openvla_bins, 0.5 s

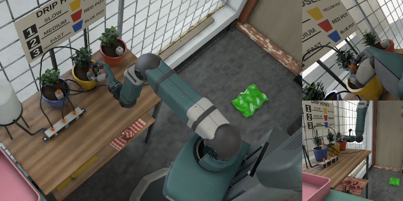R -283 -140 1539, -98 -14 11, 18 -88 44, 0, tips 16 36 105, 19 57 108, 5 40 64. Camera 1487, 12 -46 -88

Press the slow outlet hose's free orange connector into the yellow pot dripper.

127 132 135 128 128 128 0 128 128 128 128 128 128 128 128 128
